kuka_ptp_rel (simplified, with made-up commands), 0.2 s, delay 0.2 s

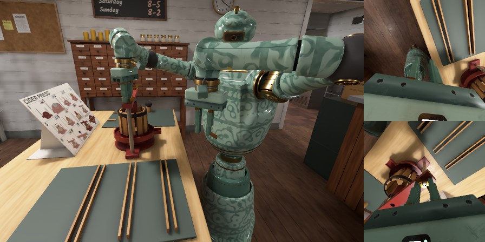R joints 113 15 -86 70 -125 128 59, 555 -79 268, 0 -1 -100, 75 66 0, 21. L joints 132 55 -109 119 -104 107 -121, 417 242 227, 0 0 -100, 53 -85 0, 22. Torso joints 295. Base. Camera 726 628 442, -48 -80 -36, -86 51 2

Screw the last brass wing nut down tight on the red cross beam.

R: PTP_REL {A1 -0.01, A2 -0.02, A3 -0.01, A4 -0.06, A5 0.00, A6 -0.01, A7 -0.04}
R: GRIP(51.7)
